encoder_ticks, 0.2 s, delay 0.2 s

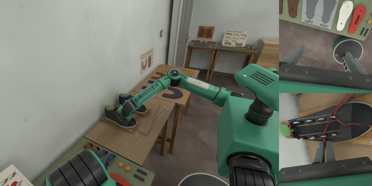R joints 101 11 -113 75 70 -70 164, 773 -49 90, 53 -18 -83, -84 -1 -54, 6. L joints 165 70 -139 95 113 -112 19, 456 533 368, 0 0 -100, 0 -100 0, 110. Torso joints 535. Base. Camera 314 599 817, 35 -76 -54, -91 -41 -2
3199,2177,767,2905,2848,1256,3909,6,3926,2848,465,3124,3329,775,2259,110,535,0,0,2048

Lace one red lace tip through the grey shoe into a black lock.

3163,2136,858,2795,3036,1243,3706,0,3926,2847,465,3124,3329,776,2259,110,534,0,0,2048
